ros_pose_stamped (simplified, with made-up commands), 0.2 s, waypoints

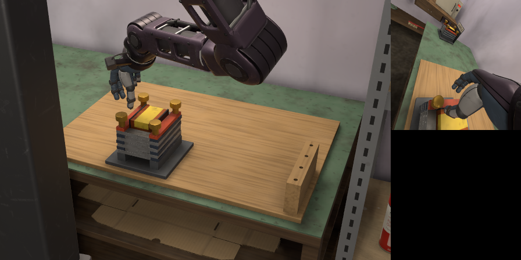R 368 -33 160, 0 0 -100, 70 71 -1, 36, tips 12 15 105, 20 64 105, 6 64 105, -8 34 55, -18 33 49. Base. Camera -607 -414 700, 84 19 -51, 23 -97 1
pose: {position: {x: 0.3682, y: -0.0330, z: 0.1599}, orientation: {x: -0.381, y: -0.925, z: 0.002, w: 0.001}}
gripper: {position: 0.0362}
thumb: {thumb_x: 0.0123, thumb_y: 0.0150, thumb_z: 0.1047}
index: {index_x: 0.0200, index_y: 0.0637, index_z: 0.1050}
middle: {middle_x: 0.0057, middle_y: 0.0638, middle_z: 0.1048}
ring: {ring_x: -0.0084, ring_y: 0.0339, ring_z: 0.0552}
little: {little_x: -0.0183, little_y: 0.0332, little_z: 0.0494}
base: {forward: 0.0000, left: 0.0000, turn_left: 0.000}

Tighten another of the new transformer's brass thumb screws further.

pose: {position: {x: 0.4106, y: -0.0399, z: 0.1598}, orientation: {x: -0.286, y: -0.958, z: 0.002, w: 0.001}}
thumb: {thumb_x: 0.0121, thumb_y: 0.0151, thumb_z: 0.1047}
index: {index_x: 0.0201, index_y: 0.0639, index_z: 0.1048}
middle: {middle_x: 0.0057, middle_y: 0.0644, middle_z: 0.1047}
ring: {ring_x: -0.0084, ring_y: 0.0340, ring_z: 0.0551}
little: {little_x: -0.0182, little_y: 0.0333, little_z: 0.0491}
